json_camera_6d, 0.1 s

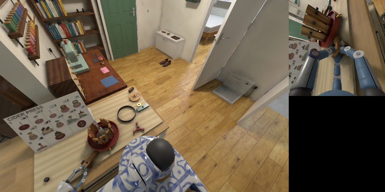R -378 448 662, 34 -40 85, -13 87 47, 14, tips 0 -14 148, 13 9 147, -13 9 147. Base. Camera 854, 0 -66 -75
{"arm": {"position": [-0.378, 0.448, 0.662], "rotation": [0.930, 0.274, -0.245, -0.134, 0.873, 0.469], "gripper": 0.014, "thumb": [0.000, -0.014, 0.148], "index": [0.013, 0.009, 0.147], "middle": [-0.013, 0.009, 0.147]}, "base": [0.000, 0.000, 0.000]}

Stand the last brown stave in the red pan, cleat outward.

{"arm": {"position": [-0.378, 0.448, 0.662], "rotation": [0.930, 0.274, -0.245, -0.134, 0.873, 0.469], "gripper": 0.000, "thumb": [0.000, -0.001, 0.141], "index": [0.006, -0.001, 0.142], "middle": [-0.006, -0.001, 0.143]}, "base": [0.000, 0.000, 0.000]}
